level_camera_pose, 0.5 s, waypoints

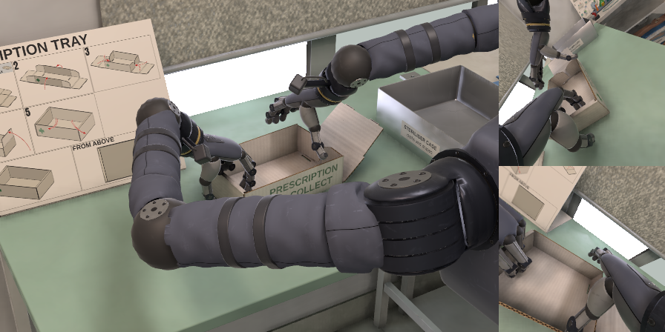R 77 808 1341, -11 99 -8, -56 0 83, 96, tips 17 -38 105, 21 129 107, 4 129 109, -12 129 107, -30 122 88. L -48 843 1228, 8 100 5, -83 9 -55, 57, tips 15 -11 124, 23 -83 125, 6 -82 125, -10 -40 65, -22 -39 58. Base. Camera 882, -1 54 84, 100 1 0
R519702585489599492444500583096t500500500i500500500m500500500r500500500l500500500 L488711557508600505417509445057t500500500i500500500m500500500r500500500l500500500 B500500500

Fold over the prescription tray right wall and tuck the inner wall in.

R549687583496600502412495548096t498501501i500501500m500501499r500502497l499503496 L488709557506600503417507445057t500500501l500500501
